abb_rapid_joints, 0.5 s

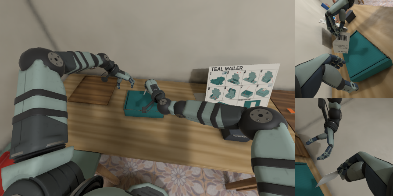R joints 98 0 58 85 -11 41 -69, 582 199 193, 54 46 -71, 53 47 71, 0, tips 11 36 102, 17 39 104, 2 41 103, -9 36 101. L joints 125 34 5 69 -17 -48 -73, 582 335 151, -3 4 -100, -52 85 5, 65, tips 13 0 105, 18 -78 105, 3 -78 105, -10 -79 102. Torso joints 724. Base. Head 20 49. Camera 129 29 654, 62 23 -75, 34 -94 0
T_ROB_R: MoveAbsJ [98.0,0.4,58.3,84.9,-10.8,40.9,-69.1], vmax, fine, tool0;
T_ROB_R: g_MoveTo 0.0;
T_ROB_R: Set_thumb [10.5,36.4,102.1];
T_ROB_R: Set_index [17.3,38.5,104.0];
T_ROB_R: Set_middle [1.7,41.4,103.2];
T_ROB_R: Set_ring [-9.4,36.0,100.6];
T_ROB_L: MoveAbsJ [124.8,34.5,5.0,69.3,-16.6,-47.8,-73.1], vmax, fine, tool0;
T_ROB_L: g_MoveTo 65.1;
T_ROB_L: Set_thumb [12.8,-0.5,104.9];
T_ROB_L: Set_index [17.6,-78.2,105.3];
T_ROB_L: Set_middle [3.4,-78.1,105.3];
T_ROB_L: Set_ring [-10.3,-79.0,102.2];
Set_torso [723.7];
Set_base [0.0,0.0,0.0];
Set_head [20.1,48.6];

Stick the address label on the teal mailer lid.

T_ROB_R: MoveAbsJ [93.3,-0.3,61.5,86.0,-11.6,53.5,-65.1], vmax, fine, tool0;
T_ROB_R: Set_thumb [19.0,56.6,91.9];
T_ROB_R: Set_index [14.9,21.4,93.6];
T_ROB_R: Set_middle [4.1,35.4,100.0];
T_ROB_R: Set_ring [-9.4,35.9,100.5];
T_ROB_L: Set_thumb [13.1,0.3,104.8];
T_ROB_L: Set_index [17.6,-78.0,105.4];
T_ROB_L: Set_middle [3.4,-78.9,105.3];
T_ROB_L: Set_ring [-10.3,-79.2,102.2];
Set_base [0.0,0.1,0.0];
Set_head [19.9,48.6];
